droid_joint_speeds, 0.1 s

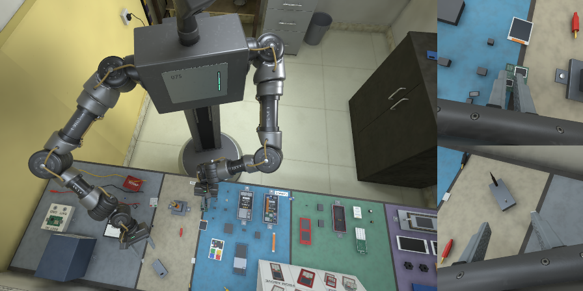R joints 63 53 -101 90 -12 -25 -87, 618 -347 80, 65 17 -74, 26 -97 0, 63. L joints 61 -2 -115 86 -41 -63 -35, 468 -60 17, 60 -17 -78, -27 -96 0, 12. Torso joints 857. Base. Camera 644 2 1113, -40 5 -91, 17 98 -3

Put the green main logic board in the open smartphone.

[0.00, 0.00, 0.00, 0.00, 0.00, 0.00, 0.00, 0.43, 0.00, 0.00, 0.00, 0.00, 0.00, 0.00, 0.00, 0.91, 0.000, 0.000, 0.000, 0.00]
